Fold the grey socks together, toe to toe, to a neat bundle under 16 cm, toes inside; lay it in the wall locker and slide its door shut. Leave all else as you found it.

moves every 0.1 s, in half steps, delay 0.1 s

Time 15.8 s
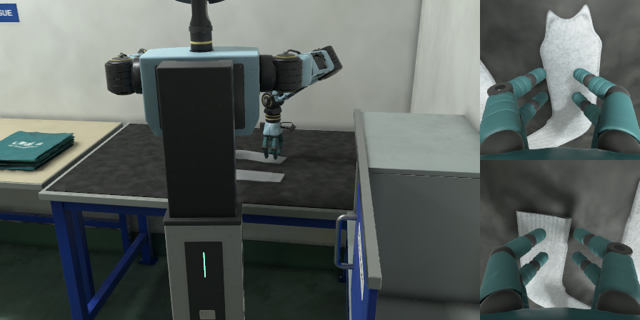C522 R529680709500600500463500407034t519475631i519525631m481525631r481475631e569581658 L467680715500600500464500593033t519524631i519475631m481475631r481525631e417583674

R502510502 L502512500
R502512500 L502510500
R502512500 L502510498
R502512500 L502510498
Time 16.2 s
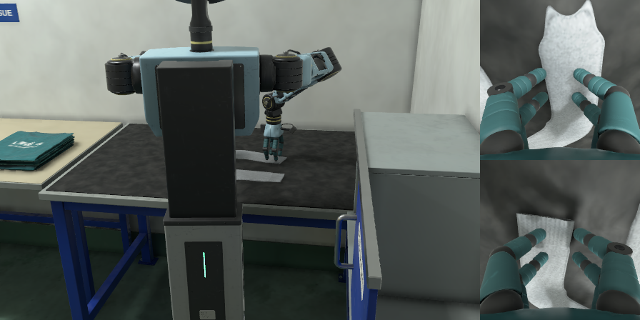C522 R530682709500600500463500407034t519475631i519525631m481525631r481475631e568583659 L468682715500600500464500593033t519524631i519475631m481475631r481525631e418585674

R502510502502498498500 L500512498500500498500
R502510500 L500512498
R500510500 L500510498e498522496
R500508498500500500500 L500508498500498500500e500522496
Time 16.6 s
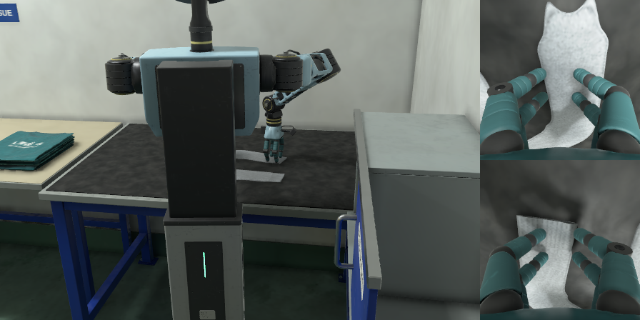C522 R530684710500600500464500407034t519475631i519525631m481525631r481475631e567584659 L468684715500600500464500593033t519524631i519475631m481475631r481525631e419586673

R500506498
R500504498 L498504498
R500504498 L498504496
R498504498 L498506496
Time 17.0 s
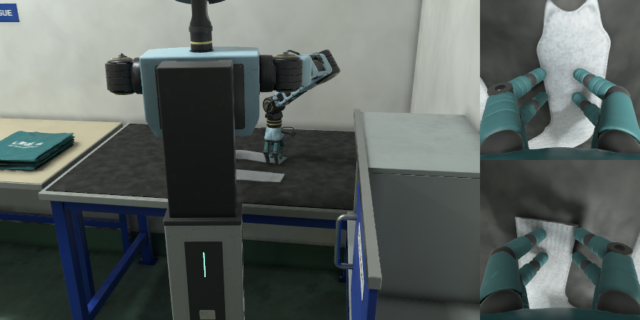C522 R531685710500600500464500407034t519475631i519525631m481525631r481475631e567585659 L468685716500600500463500593033t519524631i519475631m481475631r481525631e419589673

R498504498
R498504498 L498506498
R498506498
R498498498 L498498498
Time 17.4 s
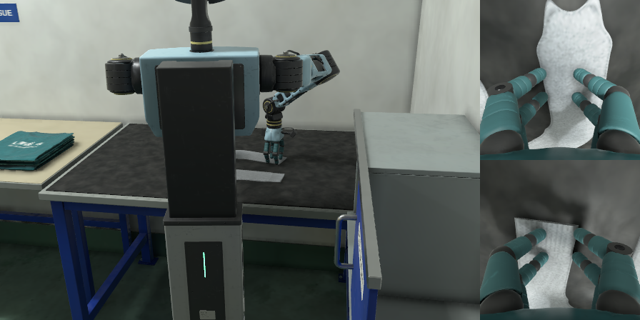C522 R531685710500600500463500407034t519475631i519525631m481525631r481475631e567585659 L468686715500600500463500593033t519524631i519475631m481475631r481525631e419589673

Lt500501500
hold
hold
hold
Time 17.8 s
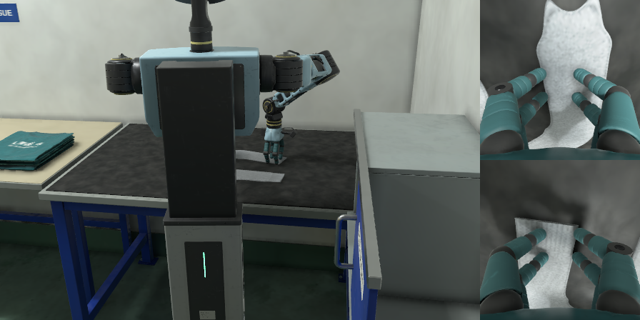C522 R531685710500600500463500407034t519475631i519525631m481525631r481475631e567585659 L468685715500600500463500593034t519525631i519475631m481475631r481525631e419589673

hold
Rt500505500i500495500m500495500r500505500 Lt500495500i500505500m500505500r500495500
R500500498 L500500498
Rt500506500i500495500r500505500 L500502498t500495500i500505500m500505500
R498502498t500506500i500495500m500495500r500505500 Lt500495500i500505500m500505500r500495500
Rt500505500i500495500m500495500r500505500 L498504496t500495500i500505500m500505500r500496500
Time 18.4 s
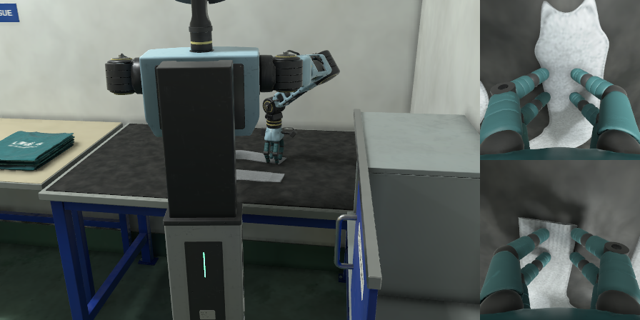C522 R531685710500600500464500407025t519480631i519521631m481521631r481479631e567585659 L468685715500600500463500593025t519520631i519479631m481479631r481521631e419589673

R498502498t500505500i500495500m500495500r500505500 L498502498t500495500i500505500m500505500r500496500
Rt500505500i500495500m500495500r500505500 L498502498t500495500i500505500m500505500r500496500
Rt500505500i500495500m500495500r500505500 Lt500495500i500505500m500505500r500496500
Rt500505500i500495500m500495500r500505500 Lt500496500i500505500m500505500r500496500
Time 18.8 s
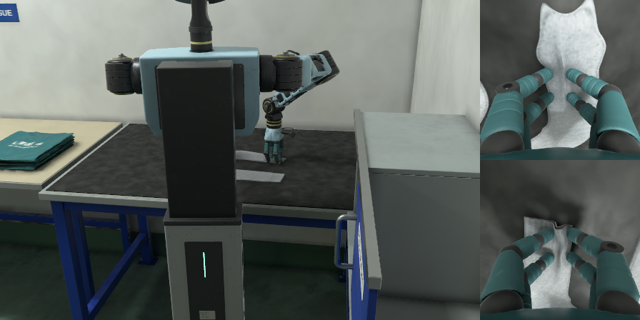C522 R531685710500600500464500407013t519486631i519515631m481516631r481485631e567585659 L468686715500600500463500593014t519514631i519484631m481484631r481517631e419589673

Rt500505500i500495500m500495500r500504500 Lt500496500i500505500m500505500r500496500
Rt500505500i500495500m500495500r500504500 Lt500496500i500505500m500505500r500496500
Rt500505500i500495500m500495500r500504500 Lt500496500i500505500m500505500r500496500
Rt500505500i500494500m500495500r500504500 Lt500496500i500505500m500505500r500502500
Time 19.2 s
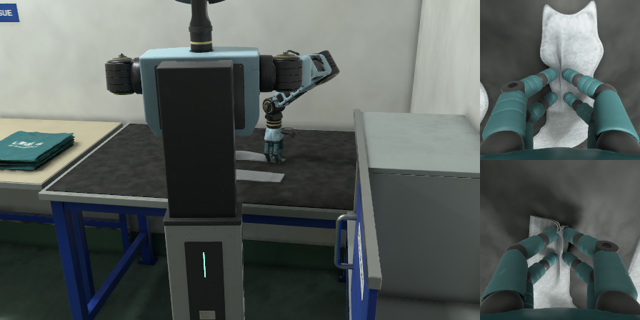C522 R531685710500600500464500407003t519492631i519511631m481510631r481490631e567585659 L468686716500600500463500593003t519509631i519490631m481490631r481512631e419590673

R500504496t500501500i500493499m500495500r500505500 L498504498t500496501i500505500m500505500
R500504496i500497499m500494500r500506500 Lt500495500i500506500m500505500
Rt500501499m500493499 L498504498t500500499i500502499m500506500
R500502498m500492499r500502499 L500504496t500496498i500505498m500502499r500499500
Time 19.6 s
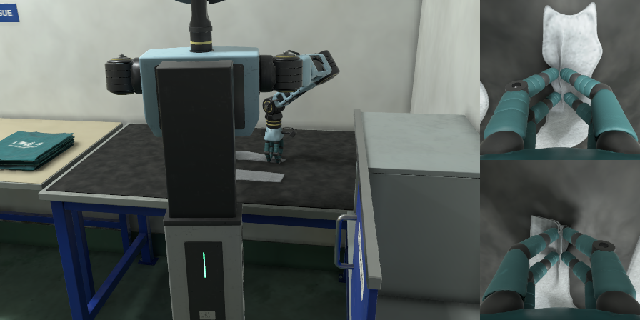C522 R531685710500600500464501407002t519492632i519510633m481509633r481491632e567585659 L468685716500600500463500593000t519507632i519491633m481495631r481513631e419589673

Rt500506497i500490496m500491495r500508496 Lt500492497i500512495m500507496r500492498
Rt500510495i500484493m500485492r500514493 L498502498t500487495i500517492m500512493r500486495
Rt500514494i500479490m500480489r500520490 Lt500486494i500520490m500515491r500484493
hold
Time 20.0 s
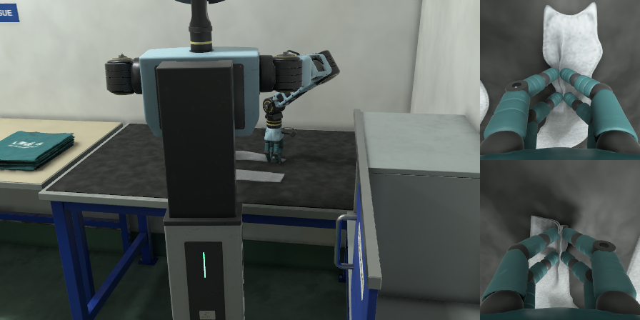C522 R531685710500600500464500407001t519492632i519509632m481507632r481492632e567585659 L468685715500600500463500593000t519507632i519491632m481497631r481512630e419589673

Rm500481490
Rt500513494
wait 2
R496486502 L500484502
R494468508 L502464508502500498500
R492446516 L506438516
R490428518 L506416516502502498500
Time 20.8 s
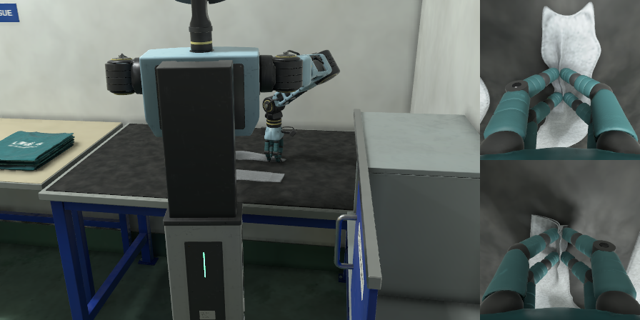C522 R530684710500600500464500407001t519492632i519509632m481507632r481492632e567584659 L468684716500600500463500593000t519507632i519491632m481497631r481512630e419588673

R488412514500496500500 L502400508502504498500
R488402508500492500500 L498390496502508500500
R486396498500482500500 L492388478500512500500
R484396486498474500500 L485390462498516500500
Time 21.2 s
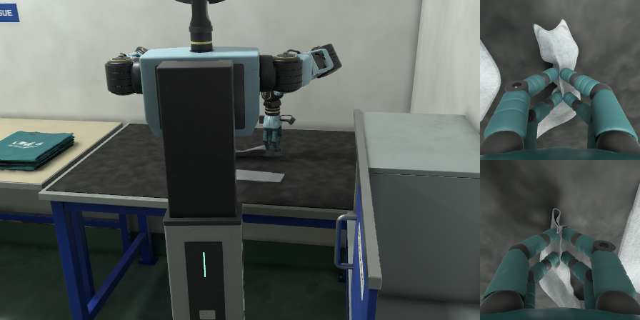C522 R529672713500600500465500406001t519492632i519509632m481507632r481492632e569579659 L469670718501600501465499594000t519507632i519491632m481497631r481512630e415579674

R481398472498468500500 L481398444498520502500
R477404460498464500500 L477410428496522502500
R473418449500462500500 L470430413496522502500
R469436439500460498500e516460482 L466450401498520500500
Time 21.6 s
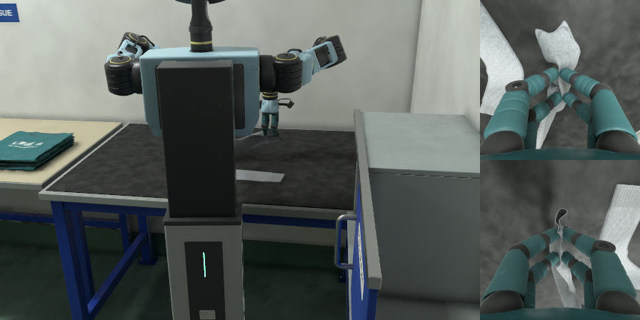C522 R526656710500600500480500402001t519493632i519509632m481507632r481492632e572571656 L467653711501600501474499596000t519507632i519491632m481497631r481512630e406567673

R467456433500462498500e512470486 L466468399498518500500
R467472433498464500500 L468480403498516500500
R469484439498470500500 L472488417498514502500
R475490451498476500500 L479494432498512502500
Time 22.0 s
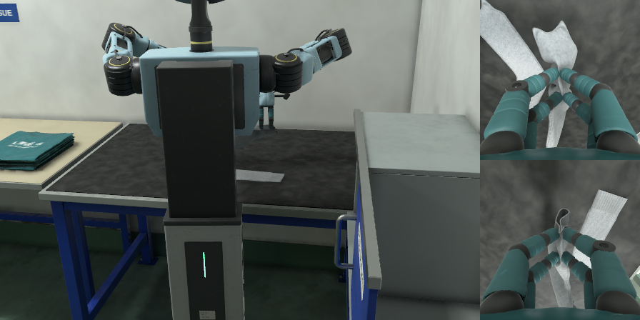C522 R521647701500600501500501400001t519493632i519509632m481507632r481492632e575566652 L462647696501600501484499599000t519507632i519491632m481497631r481512630e397559670

R483494466498484500500 L485496454
hold
hold
L498500494
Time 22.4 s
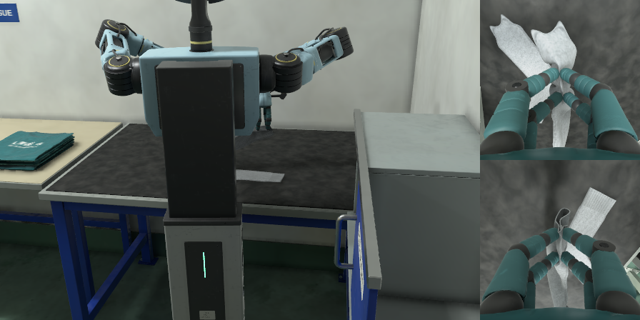C522 R518646695500600500511500401000t519493632i519509632m481507632r481492632e576565652 L459646688500600501489499599000t519507632i519491632m481497631r481512630e393557668

L498500496498500500500
hold
hold
hold
